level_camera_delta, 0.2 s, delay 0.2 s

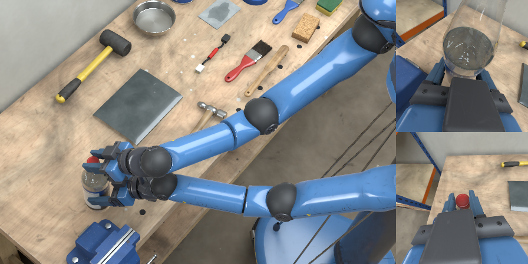R -160 1527 858, -74 59 31, 39 0 92, 34. L -154 1683 858, -84 51 19, 22 -1 98, 71. Camera 2655, 7 84 53, 100 -8 0

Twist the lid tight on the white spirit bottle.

R500501501499513499466 L499500501500498500493
